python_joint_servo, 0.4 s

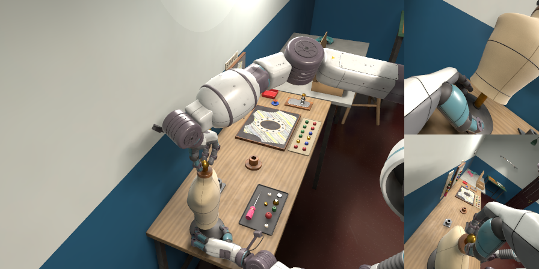R joints 117 -16 -106 61 99 -115 162, 650 244 1138, -1 -1 -100, 0 -100 1, 25, tips 21 33 153, 34 77 154, 8 79 154. L joints -1 15 0 107 -8 -13 93, 622 263 811, 74 -56 -37, -64 -75 -14, 80, tips 24 -8 154, 30 -108 155, 8 -110 155. Torso joints 531. Base. Camera 127 926 1919, 48 -63 -61, -81 -59 -4
right.servo_j([2.050, -0.278, -1.847, 1.071, 1.736, -2.014, 2.834])
right.gripper.move(0.025)
right.move_thumb(0.021, 0.033, 0.153)
right.move_index(0.034, 0.077, 0.154)
right.move_middle(0.008, 0.079, 0.154)
left.servo_j([-0.021, 0.267, -0.009, 1.873, -0.137, -0.230, 1.621])
left.gripper.move(0.080)
left.move_thumb(0.024, -0.008, 0.154)
left.move_index(0.030, -0.108, 0.155)
left.move_middle(0.008, -0.110, 0.155)
torso.move(0.531)
base.move(0.000, 0.000, 0.000)

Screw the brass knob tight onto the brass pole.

right.servo_j([2.035, -0.168, -1.764, 1.338, 1.418, -1.918, 2.446])
right.gripper.move(0.039)
right.move_thumb(0.022, 0.026, 0.153)
right.move_index(0.034, 0.086, 0.154)
right.move_middle(0.008, 0.087, 0.154)
left.servo_j([-0.019, 0.270, -0.010, 1.874, -0.134, -0.241, 1.622])
left.gripper.move(0.079)
left.move_thumb(0.021, -0.009, 0.154)
left.move_middle(0.006, -0.108, 0.154)
torso.move(0.529)
